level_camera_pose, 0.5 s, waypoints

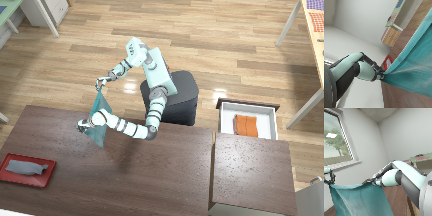R -463 1164 866, -25 29 -92, -94 -32 16, 0, tips 12 36 105, 21 41 105, 3 40 106. L -515 1163 573, -34 91 -24, 94 31 -16, 0, tips 12 -33 105, 19 -39 104, 5 -41 106. Base. Camera 2284, -4 85 52, 100 4 0
R384791466475529408406468516000t500500500i500500500m500500500 L371791393466591476594531484000t500500500i500500500m500500500 B500500500

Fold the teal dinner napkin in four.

R376795468475530408406469516000t502518494i496490496m501494496 L363795395t503482493i497509496m500507496
